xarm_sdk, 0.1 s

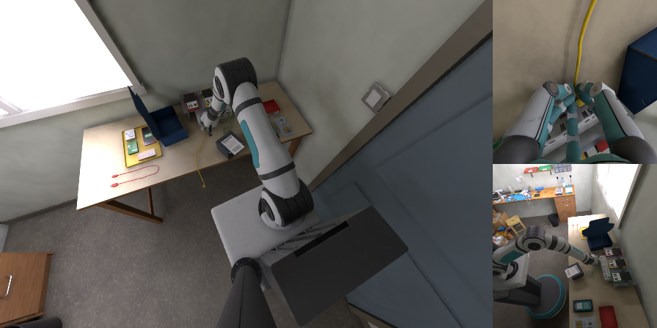R 743 81 875, 43 30 -85, 85 17 49, 14, tips 0 -15 147, 14 -5 147, 12 7 144, -13 9 146, -7 -3 145. Base. Camera -1 159 1692, 42 -21 -89, -44 -90 0
arm.set_servo_cartesian([743.4, 80.5, 874.8, 150.1, -10.5, 107.4])
arm.set_gripper_position(75)
arm.move_thumb(0.0, -14.8, 147.3)
arm.move_index(13.5, -4.9, 147.1)
arm.move_middle(12.2, 6.7, 144.5)
arm.move_ring(-13.3, 9.3, 146.3)
arm.move_little(-6.8, -2.8, 144.6)
base.move(0.0, 0.0, 0.0)

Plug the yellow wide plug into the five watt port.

arm.set_servo_cartesian([749.9, 79.7, 876.7, 149.8, -10.2, 107.1])
arm.set_gripper_position(58)
arm.move_thumb(0.0, -11.4, 145.6)
arm.move_index(10.8, -2.9, 145.7)
arm.move_middle(8.5, 11.8, 145.9)
arm.move_ring(-8.3, 10.8, 145.8)
arm.move_little(-8.8, -3.1, 145.6)
base.move(0.2, 0.0, 0.0)
